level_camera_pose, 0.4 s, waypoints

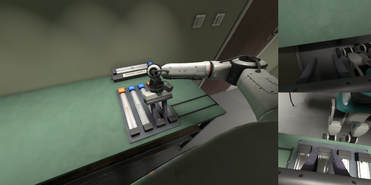R 110 464 244, 17 86 -47, -94 0 -33, 43. L -446 346 -67, 0 100 0, 94 0 33, 53. Base. Head -24 46. Camera 499, 0 72 70, 100 0 0
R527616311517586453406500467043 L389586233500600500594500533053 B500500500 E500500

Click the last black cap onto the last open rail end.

R528616310517586453406500467033 L389586234501600499594500533053
